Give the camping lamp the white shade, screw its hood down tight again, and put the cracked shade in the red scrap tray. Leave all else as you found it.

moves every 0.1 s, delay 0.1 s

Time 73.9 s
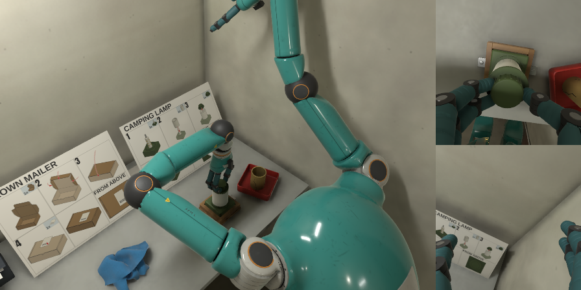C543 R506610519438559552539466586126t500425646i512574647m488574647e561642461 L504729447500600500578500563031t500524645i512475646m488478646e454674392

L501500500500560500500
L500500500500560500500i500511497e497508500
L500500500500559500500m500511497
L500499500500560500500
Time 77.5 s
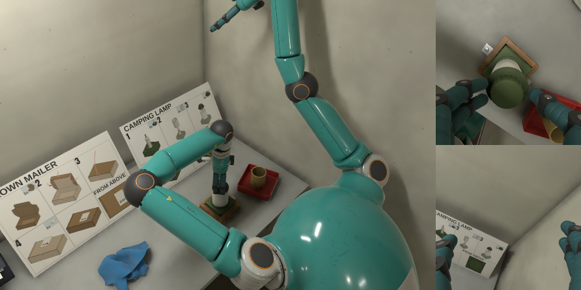C543 R506610519438559552539466586126t500425646i512574647m488574647e561642461 L504729447500600500501500600051t500535646i512467647m488466647e455669390

L500500500500440500500
L500500500500441500500
L499500500500441500500t500497500i500503500m500502500
L499500499500440500500t500489500i500511500m500511500e505488497
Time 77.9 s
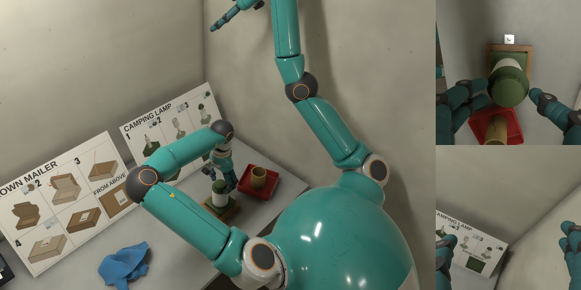C543 R506610519438559552539466586126t500425646i512574647m488574647e561642461 L504729447500600500417500555051t500535646i512467647m488466647e457663389

L500500499500442500500t500488500i500512500m500512500
L500500499500460500500t500497500i500502500m500502500
L500500500500484499500t500490497i500507498m500506498
Lt500479492i500514495m500513495
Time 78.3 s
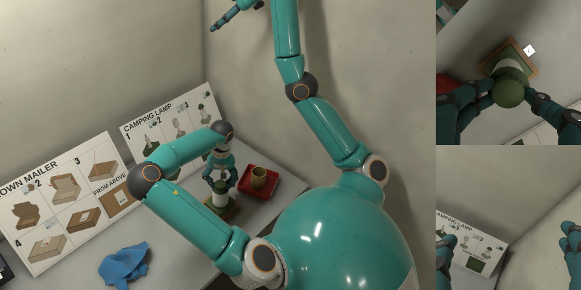C543 R506610519438559552539466586126t500425646i512574647m488574647e561642461 L504729446500600500401500489036t500527646i512474647m488475647e458660388

L500500500500500500500t500472488i500521493m500520493
L501499500i500521493
Lt500478491m500517495
Lt500482493i500517495m500514496
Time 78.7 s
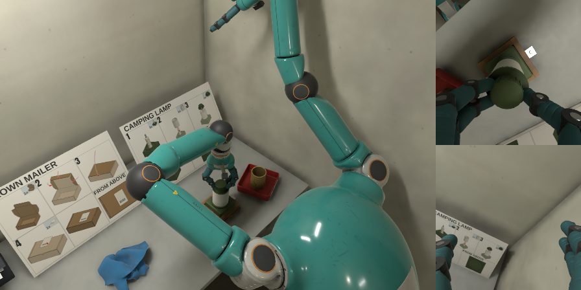C543 R506610519438559552539466586126t500425646i512574647m488574647e561642461 L504729446500600500401500488030t500524645i512475646m488477645e458660388

hold
hold
L500498500
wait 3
L500499500500524500500
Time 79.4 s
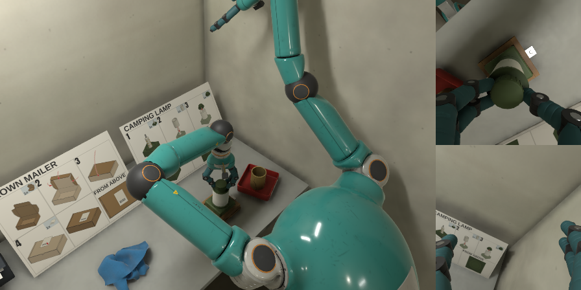C543 R506610519438559552539466586126t500425646i512574647m488574647e561642461 L504729446500600500401500489030t500524645i512476646m488477646e458660388

L500499500500548500500e497507502
L500500501500556500500
L501500501500557500500t500479492i500519494m500516495
L500500500500557500500t500476490i500521492m500518494
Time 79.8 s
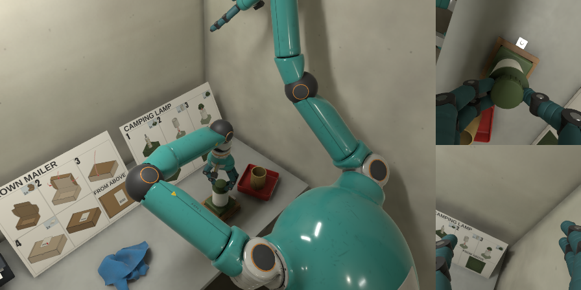C543 R506610519438559552539466586126t500425646i512574647m488574647e561642461 L504729447500600500410500544030t500524645i512475646m488477646e457663389

L500499500500558500500t500479492i500519494m500516495e497509502
L500499500500557500500t500476491i500521493m500518495
L501499500500557500500t500474489i500523492m500520493
L501499500501557500500
